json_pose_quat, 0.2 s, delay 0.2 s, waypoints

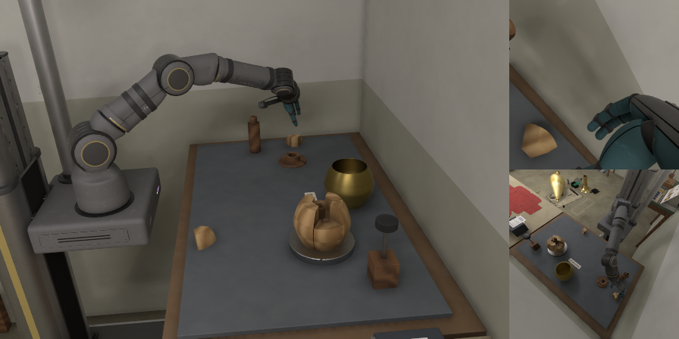R 601 334 125, 26 15 -95, 16 97 19, 46, tips 12 10 105, 18 68 106, 3 69 106. Base. Camera 415 -1100 694, 3 89 -46, 100 -6 -5
{"arm": {"position": [0.601, 0.334, 0.125], "rotation": [0.124, 0.090, 0.984, 0.086], "gripper": 0.046, "thumb": [0.012, 0.010, 0.105], "index": [0.018, 0.068, 0.106], "middle": [0.003, 0.069, 0.106]}, "base": [0.000, 0.000, 0.000]}

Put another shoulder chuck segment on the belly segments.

{"arm": {"position": [0.599, 0.372, 0.073], "rotation": [0.125, 0.029, 0.987, 0.097], "middle": [0.003, 0.068, 0.106]}, "base": [0.000, -0.001, 0.000]}
